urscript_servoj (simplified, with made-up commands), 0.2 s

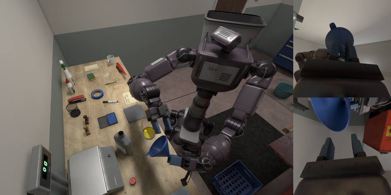R joints 42 50 -15 110 69 -66 -9, 634 -212 1315, 64 57 -52, -73 65 -18, 46. L joints 45 -3 -18 57 -54 41 22, 696 -139 1183, 33 -89 33, 42 45 79, 17. Torso joints 373. Camera 958 -173 1848, -65 -24 -72, -36 93 1
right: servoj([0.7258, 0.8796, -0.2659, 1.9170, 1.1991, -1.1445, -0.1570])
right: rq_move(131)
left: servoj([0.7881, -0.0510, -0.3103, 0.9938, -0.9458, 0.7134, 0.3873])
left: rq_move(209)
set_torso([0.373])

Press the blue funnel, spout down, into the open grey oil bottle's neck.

right: servoj([0.7324, 0.9179, -0.3068, 1.9629, 1.1991, -1.2184, -0.1565])
left: servoj([0.7609, -0.0901, -0.2625, 1.0190, -0.9306, 0.6856, 0.4120])
left: rq_move(227)
